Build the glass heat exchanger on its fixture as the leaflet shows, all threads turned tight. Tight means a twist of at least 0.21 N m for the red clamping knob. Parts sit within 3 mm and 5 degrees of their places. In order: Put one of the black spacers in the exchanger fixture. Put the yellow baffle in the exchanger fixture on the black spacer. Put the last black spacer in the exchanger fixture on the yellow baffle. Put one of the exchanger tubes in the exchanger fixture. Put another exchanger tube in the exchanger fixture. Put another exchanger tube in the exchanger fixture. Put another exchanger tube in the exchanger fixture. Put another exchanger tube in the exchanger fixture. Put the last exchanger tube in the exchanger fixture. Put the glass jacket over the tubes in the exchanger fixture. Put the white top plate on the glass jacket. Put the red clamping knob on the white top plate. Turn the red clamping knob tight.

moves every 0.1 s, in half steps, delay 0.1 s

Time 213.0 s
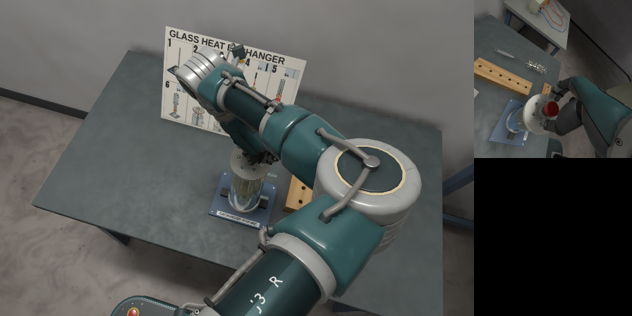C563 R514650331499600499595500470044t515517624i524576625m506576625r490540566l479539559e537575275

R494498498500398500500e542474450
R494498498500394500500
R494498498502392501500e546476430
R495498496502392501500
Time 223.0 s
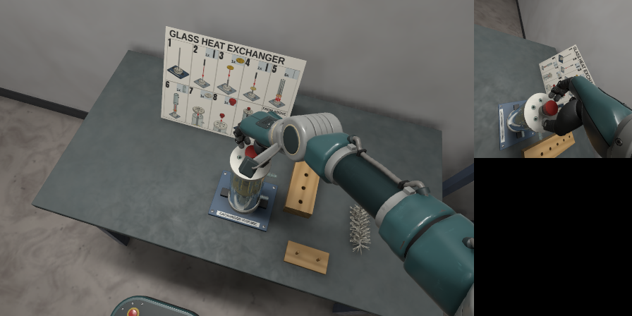C563 R514650330500600499437500578044t515517624i524576625m507577626r490540566l479539560e555567244

R497500497500422500500e490576520
R499500497500412500500
R502502494500404500500
R497496501502400501500e462516584
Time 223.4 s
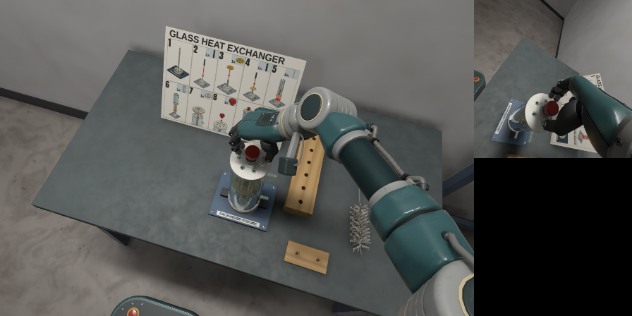C563 R514651330500600499402500519044t515517624i524576625m507577626r490540566l479539560e551579252

R497498501500398500500
R497496501500398500500
R500498500499398497500e444496585
R500498500499398497500e441484582
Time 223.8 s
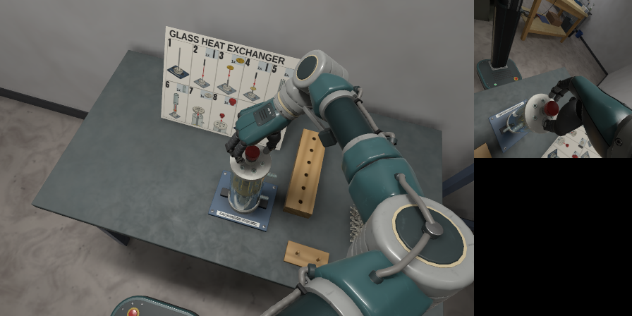C563 R514651330498600500411498454044t515517624i524576625m507577626r490540566l479539560e540580269

R499496502501400498500t500501500i500499500m500498500
R499496502501408498500t500505500i500495500m500494500
R502496501500418496500e463488537
R502496501500434496500t500504500i500495500m500494500
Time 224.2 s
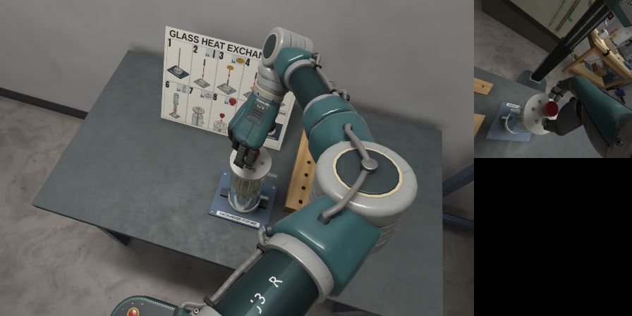C563 R514651330498600499463499407038t515520624i524573625m507573626r490540566l479539560e531578280

R499496502501452498500t500504500i500496500m500494500
R498498499501472498500i500496500m500494500
Rt500504500i500496500m500497500
R498498499501498498500t500504500i500496500m500500499
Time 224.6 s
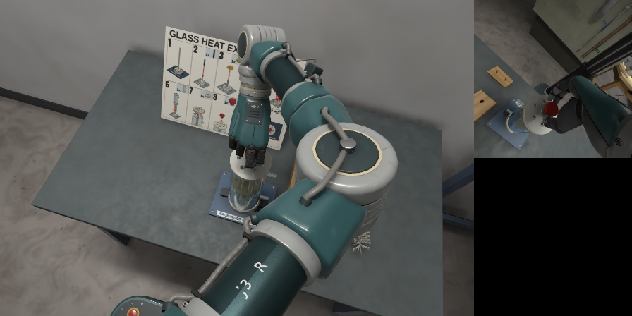C563 R514650330499600499493499400028t515524624i524567625m506568626r490540566l479539560e530577282

Rt500499500i500496500
Ri500495500
R497500497500512500500t500502500i499500500m500498500
R497500497500526500500t500510498i499497499m500494499r500500499l500500498
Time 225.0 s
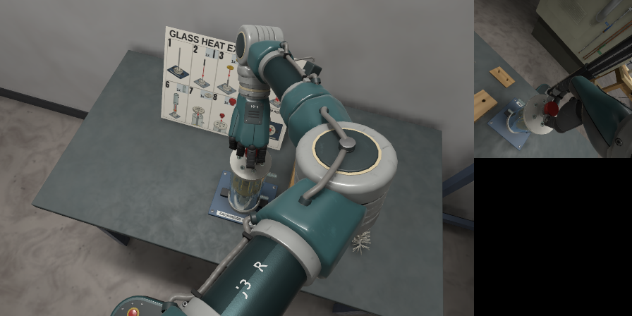C563 R514650330499600499492499400028t515524624i524564626m506569625r490540566l479539560e530577282

R496500498500546500500t501517496i499494498m499491497r500500497l501500497e507504494
R497498497500564500500t501514496i499494498m499492497
R497498497501582498500t501514497i499493498m499491497r500500497l501501497
R495498496501596498500m500491497r500500497e540510454
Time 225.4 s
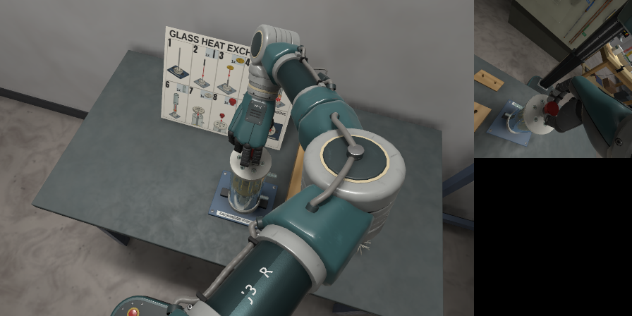C563 R514650330500600499454499411024t515527624i524564625m506568626r490540563l479539557e534578277

R495498496500604500500t501515496i499492498m500490497l500500498
R496500498502606501500t502518495i499491497m500489496r500500497l500500498e554502425
R496498498503608499500t502519494i498491497l500500498
R496498498503608499500r500501497l500501498e552492415
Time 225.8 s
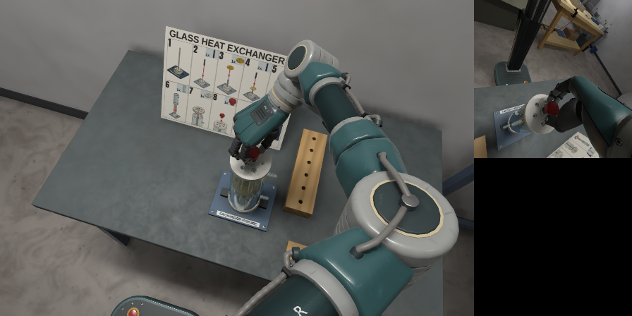C563 R514650330500600499405500469023t515527624i524563625m506568625r491540560l479540554e546579262

R496498500502608501500l500501498
R496498500503608499500m499488496
R496498500503594499500r499501499l500501499e527472433
R497498501503578499500
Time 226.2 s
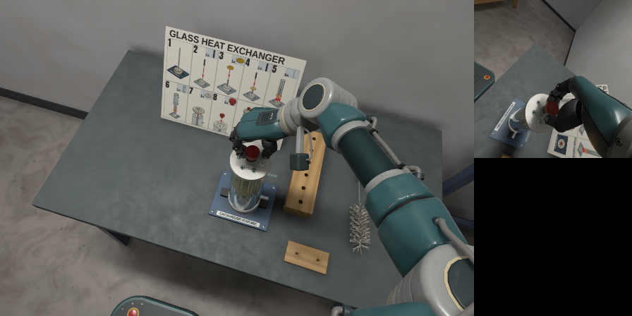C563 R513651330500600499412500547023t516528624i524564625m506568625r491541557l479541552e554575245

R499498502501568498500e511464474
R499498502501562498500t500518495m500489496r500501499l500500499
R500498500501556498500
R498498499501552498500e502474496
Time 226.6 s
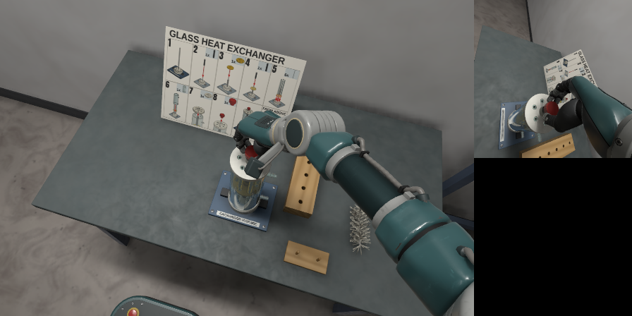C563 R513651330500600499445501584023t516527624i523564625m506567625r490542556l478542551e555568242

R498498499501550498500
R498498499501550498500
R498498499500558500500
R500498500500568500500
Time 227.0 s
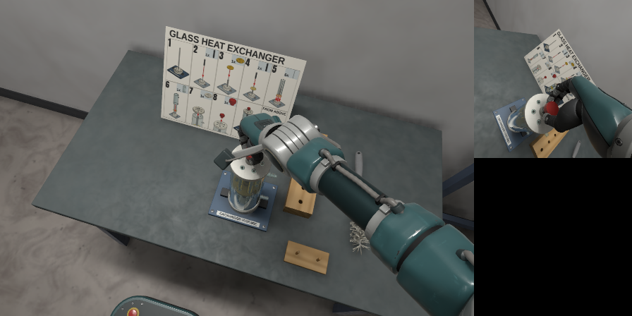C563 R513651330499600499480501598023t516527624i523564625m506567625r490542556l478541551e555568241

R500498500501574498500t499519494r500501500e494518521
R500498500501586498500
R502496501501600498500
R502496501500606500500e470520574
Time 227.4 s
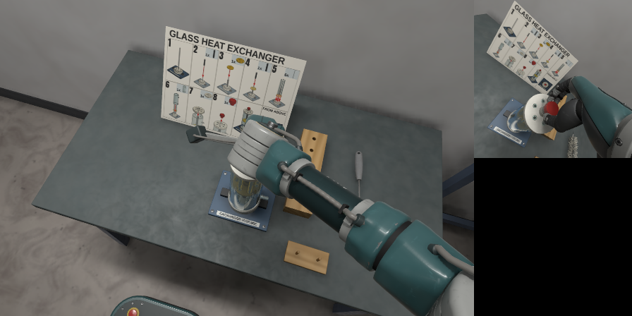C563 R513651331499600499540501592023t516527624i524564625m506567625r490543556l478541551e553573249

R502498501498608499500
R503498499499608497500e452520586
R501496498499606497500
R502496496498594499500
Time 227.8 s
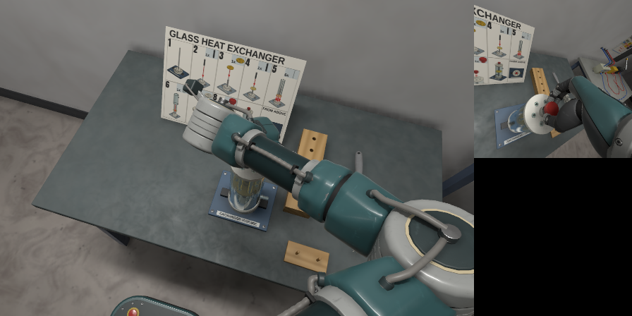C563 R513651331499600500594501535023t515526624i523563625m506567625r490543556l478541551e543578266

R502496496498578499500t499515496i499494498m500492497
R500496496498560499500t500505499i500498500m500497499e470514535
R498498495498542499500t501500500i500501500m500501500
R497498497498522499500t501499500i500502500m500501500
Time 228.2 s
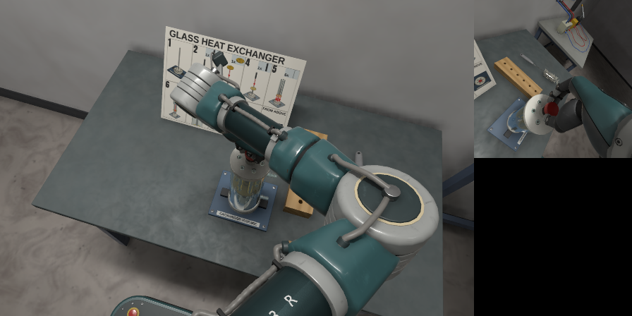C563 R514651331499600500598501481025t515525624i524563625m506567625r490543556l478541551e537582273

R497498497t500499500i500502500m500502500
Rt500498500i500502500m500502500
Rt500495500i500507500m500506500r500499501l500499501
Rt499492500i500511500m500507500r500500503
